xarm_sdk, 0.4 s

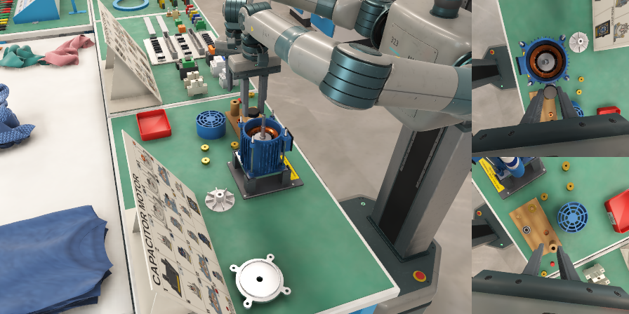R 517 -288 948, 0 0 -100, 79 -61 0, 35. L 541 -76 1004, 0 0 -100, 100 0 0, 35. Base. Camera 878 768 1621, -24 -71 -66, -95 32 0
right.set_servo_cartesian([517.4, -288.1, 947.8, -179.8, -0.2, 52.5])
right.set_gripper_position(229)
left.set_servo_cartesian([541.2, -75.6, 1004.0, -179.8, -0.1, 90.0])
left.set_gripper_position(232)
base.move(0.0, 0.0, 0.0)

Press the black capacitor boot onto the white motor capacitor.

right.set_servo_cartesian([517.2, -288.5, 947.6, -179.8, -0.2, 52.5])
left.set_servo_cartesian([541.3, -76.5, 987.0, -180.1, 0.1, 90.0])
left.set_gripper_position(0)
base.move(0.0, 0.2, 0.0)
